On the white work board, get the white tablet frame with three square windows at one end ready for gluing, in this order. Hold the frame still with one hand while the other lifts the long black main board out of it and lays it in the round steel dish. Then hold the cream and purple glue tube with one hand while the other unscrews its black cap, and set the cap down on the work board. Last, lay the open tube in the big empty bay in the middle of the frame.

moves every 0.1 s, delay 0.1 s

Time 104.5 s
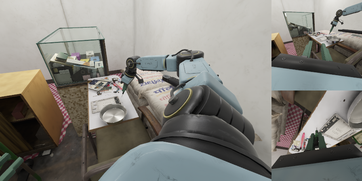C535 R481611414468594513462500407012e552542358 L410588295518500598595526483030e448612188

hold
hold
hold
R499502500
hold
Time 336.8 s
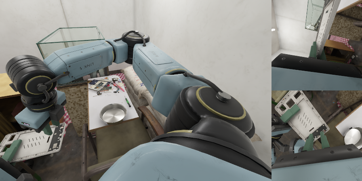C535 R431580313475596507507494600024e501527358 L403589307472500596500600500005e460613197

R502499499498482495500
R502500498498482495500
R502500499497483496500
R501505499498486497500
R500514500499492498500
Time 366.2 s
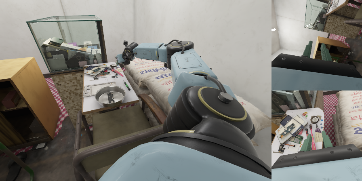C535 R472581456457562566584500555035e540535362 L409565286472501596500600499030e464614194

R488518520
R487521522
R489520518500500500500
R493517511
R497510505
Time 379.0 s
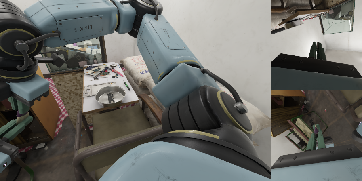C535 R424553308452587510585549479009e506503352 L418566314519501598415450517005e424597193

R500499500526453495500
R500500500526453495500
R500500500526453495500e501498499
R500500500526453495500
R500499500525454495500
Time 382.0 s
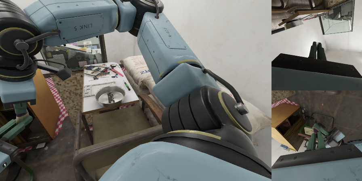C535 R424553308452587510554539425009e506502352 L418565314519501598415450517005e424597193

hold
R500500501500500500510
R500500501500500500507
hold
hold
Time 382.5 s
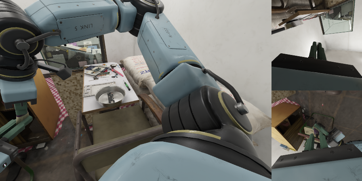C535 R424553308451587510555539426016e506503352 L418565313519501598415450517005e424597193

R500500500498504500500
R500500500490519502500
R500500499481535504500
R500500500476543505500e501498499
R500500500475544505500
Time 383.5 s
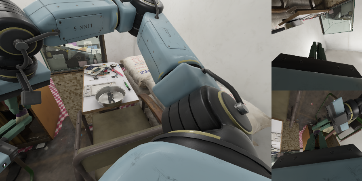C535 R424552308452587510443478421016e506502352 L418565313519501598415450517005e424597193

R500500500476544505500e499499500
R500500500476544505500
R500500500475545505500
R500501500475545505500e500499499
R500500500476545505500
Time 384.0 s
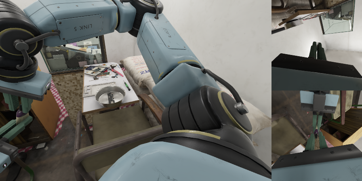C535 R424553308452587510413451505016e506502352 L418566313519501598415450517005e424597193

R500499499476544505500
R500500500475544505500
R500501500475544505500e501499500
R500500500475545505500
R500499500476545505500
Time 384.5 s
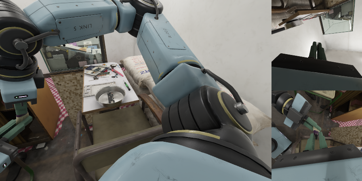C535 R424553308452587510466471589016e506502352 L418565313519501598415450517005e424597193

R500500500476544505500
R500500500475545505500e501499499
R500500500475544505500
R500500500476544505500
R500500500476545505500
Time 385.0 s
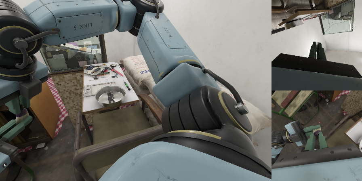C535 R424552308452587509539512591016e506503352 L418565313519501598415450517005e423597193

R500500500476544505500e500498499
R500500500475544505500
R500500500475545505500
R500500500475545504500e500499500
R500500500475544504500
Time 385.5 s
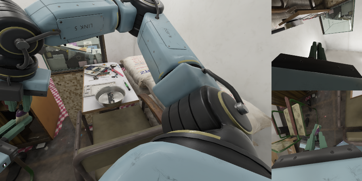C535 R424553308451587510587546519016e506503352 L418565313519501598415450517005e424597193

R500500500477541505500
R500501500486526503500
R500500500495509501500
hold
R500500500500500500485
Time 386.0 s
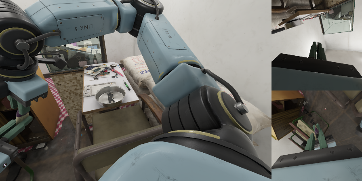C535 R424553308451587509580549465016e506503353 L418565313519501598415450517005e424597193

hold
hold
hold
hold
hold
R500500500511481498500e501497499
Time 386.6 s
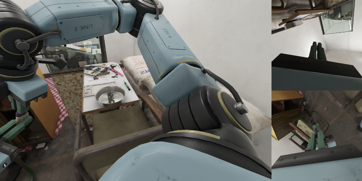C535 R424553308451587509580549465008e506503353 L418565313519501598415450517005e424597193

R500500500521463496500
R500500500524456495500
R500500500524456495500e500499500
R500500500525456495500
R500500500525455495500
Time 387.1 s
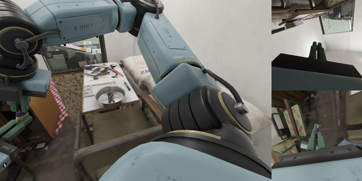C535 R424553308452587510578537550008e506502352 L418565313519501598415450517005e424597193

R500500500525455495500e501500500
R500500501524456496500
R500499500524455496500
R500499500525455495500e500497499
R500500500525456495500
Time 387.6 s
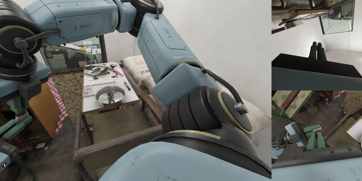C535 R424552308452587510502490599008e506502352 L418565313519501598415450517005e424597193

R499500500525456495500
R499500501524455495500
R500500500524455495500e501499500
R500499500524455496500
R500499500525455496500
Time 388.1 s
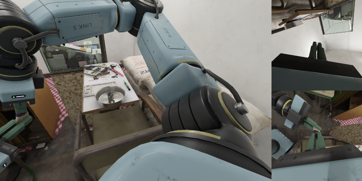C535 R424552308452587510434457562008e506502352 L418565313519500598415450517005e424597193

R500500500525456495500e500499500
R500500500525456495500
R500499500524455495500
R500500500524455495500e501499500
R499500500524456495500
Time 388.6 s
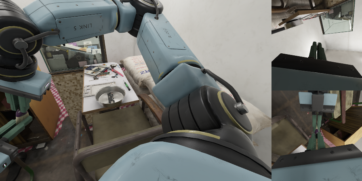C535 R424553308452587510415456472008e506503352 L418566313519501598415450517005e424597193

R500499500525455496500
R500500500525456496500e501499500
R500500500524456495500
R500500500525456494500
R500500501524456495500e501499499
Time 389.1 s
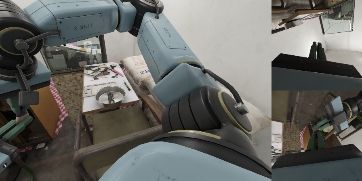C535 R424553308452587510476498403008e506503352 L418566313519501598415450517005e424597193

R500500500524455495500
R500499500525455495500
R499500500525455495500
R500500500523459496500e501498500
R500500500514474498500
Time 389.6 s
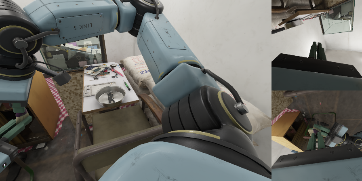C535 R424552308452587510548536420008e506502352 L418565313519501598415450517005e424597193

R500500500505491499500
hold
hold
hold
R501498500
R501497500
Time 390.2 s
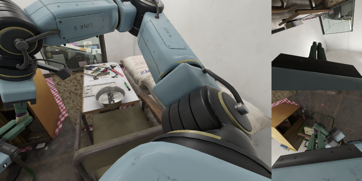C535 R424552308452587510554539426008e506502352 L418566313519501598415450517005e424597193

R502497500
R502497500
hold
hold
hold
R506489499
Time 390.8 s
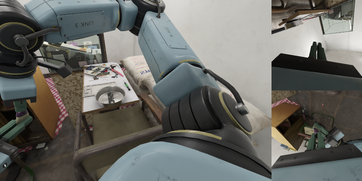C535 R424551308452587510554539426008e507502352 L418566313519501598415450517005e424597193

R514479499500502500500
R519483506498507499500
R520495516496513499500
R520503521495516498500
R519505522495517498500
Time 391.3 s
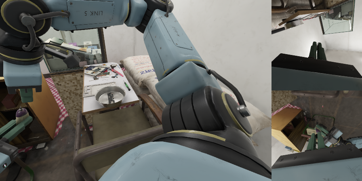C535 R434546313455588513541534416008e515502354 L418566313519501598415450517005e424597193

R518507522495518498500e519506505
R519508523495518498500
R519506522495518498500
R518507522496518498500
R518507522496517498500
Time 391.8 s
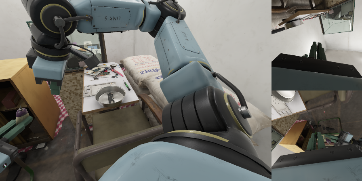C535 R443549324462591518514525404008e526507357 L418566313519501598415450517005e424597193

R518507522495517499500
R519507522495518499500
R519507522495518498500 L500500500500500499500
R518507521495517498500 L500500500499500495500
R519507521495517498500 L500500500499500491500
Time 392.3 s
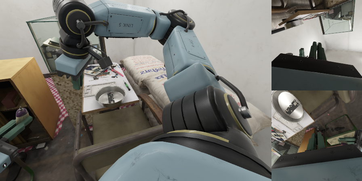C535 R453553336471594520482516403008e535515359 L418566313519501598414451517005e424597193

R519507521496518498500 L500500500498500487500
R519507521496518498500 L500500500497500484500
R518507521495517498500 L500500500496500483500
R519507521495517499500 L500500500496500482500e508505505
R519507521495518499500 L500500500497500482500
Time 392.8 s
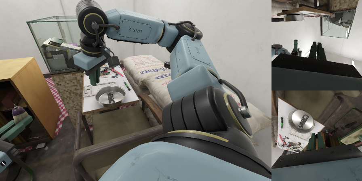C535 R464557348481596519452508413008e544523360 L418566313519501598404477519005e427599195

R519506521495518498500 L501500501497500482500
R518506521495517498500 L500500500497500482500
R518507521496517498500 L500500500496500483500
R519507521496518498500 L500500500496500482500
R518506520495517498500 L500500500497499482500
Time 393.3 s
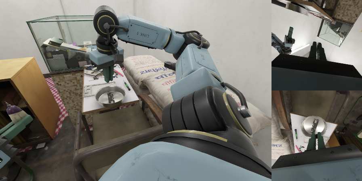C535 R474560359490598515426503433008e551530359 L418565313520501598403512519005e430600197

R518506520495517499500 L500500500497499483500
R518507521495518499500 L500499500497500482500
R518507521495518498500 L500500500496500482500
R518507520495517498500 L500500500496500482500
R518509520496517498500 L500500500497500482500
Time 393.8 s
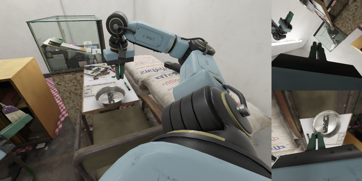C535 R484564371496600508408500461008e557535357 L418565313519500598413546517005e433602199

R518514520496517498500 L500500500497500483500
R515526518496515499500 L500500500497500483500
R513539515496513499500e510516495 L500500500496500482500e503501503
R508546509498508499500 L500500501496500482500e508502506
R502544504500503500500 L500499501497500482500
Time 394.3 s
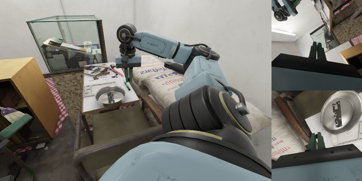C535 R493578380500600500401500489008e561541355 L418565313519501598433573513005e436602201

R501537500 L500500500497500482500
R500527500 L499500500497500483500
R500514500 L500500500497500483500
R500505500 L501500500497500484500
L500500500497500488500
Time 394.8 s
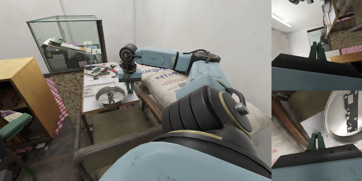C535 R493593381500600500401500490008e563543354 L418565314520500598464593508005e440604203

L500500500498500491500
L500500500499500495500
hold
hold
R500500500
R500502500
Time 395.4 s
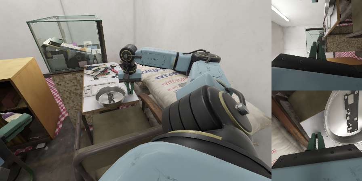C535 R493593381500600500401500490008e563543354 L418565314520500598472596506005e440604204

R500503500
R500504500
R500504500
R500503500
R500503500
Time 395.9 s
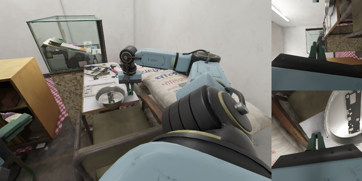C535 R493595381500600500401500490008e563543354 L418565314520500598472596506005e440604204

R500503500
R500500500
hold
hold
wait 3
R500500500500500500510
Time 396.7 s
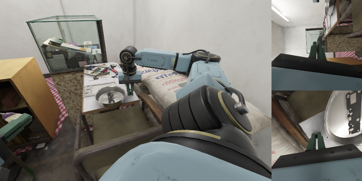C535 R493595381500600500401500490008e563543354 L418565314520500598472596506005e440604204

R500500500500500500506
hold
hold
R500498500
R500489500
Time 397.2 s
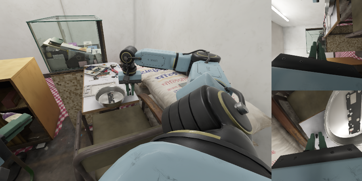C535 R493595381500600500401500490014e563543354 L418565314520500598472596506005e440604204

R500478500500500500526
R500470500
R500464500
R500456500
R499451498499501500500
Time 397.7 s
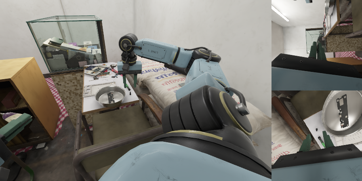C535 R493577381500600500401500490040e561540355 L418565314520500598472596506005e440604204

R493451492498505502500
R486456485497510503500
R479471480496514504500
R475486476495516504500
R475494475495517505500
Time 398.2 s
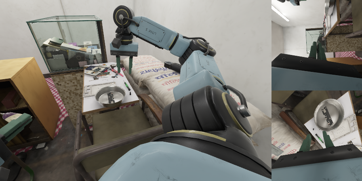C535 R485558372494600495401494510040e555533358 L418565314520500598472596506005e440604204

R475496475495518506500
R474497474495518506500
R474497475495517505500
R474496475495517505500
R474496475495517506500
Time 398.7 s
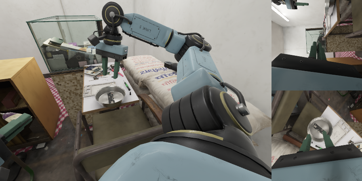C535 R469556357480597490412486546040e550529359 L418565314520500598472596506005e440604204

R475496476495517506500
R475496476494518506500
R474496476494518506500e490489501
R474496476495517505500
R475496476495517505500
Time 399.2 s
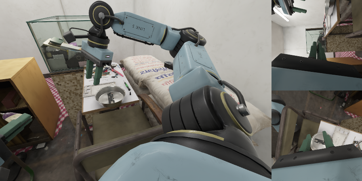C535 R455554344467594490434484573040e545524360 L418566314520500598472596506005e440604204

R475497476495517506500
R474496476495517506500
R474495476495518506500
R474496477495518506500
R475496477495517506500e480484498
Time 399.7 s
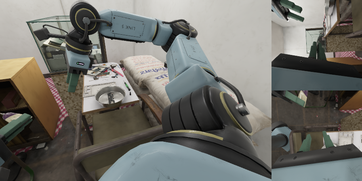C535 R442552332455589495460485590040e535518360 L418566314520500598472596506005e440604204

R475496477495517505500e479481497
R475495477495518505500
R475496477495518506500
R475496477495517506500
R475496477495517506500
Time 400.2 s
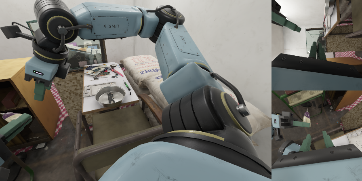C535 R428550319446584503493492599040e521508357 L418566314520500598472596506005e440604204

R474497477495517506500
R473503481495516505500
R472510485496514504500e466489487
R476516492498508502500e473496490
R482517498499503501500e483503496
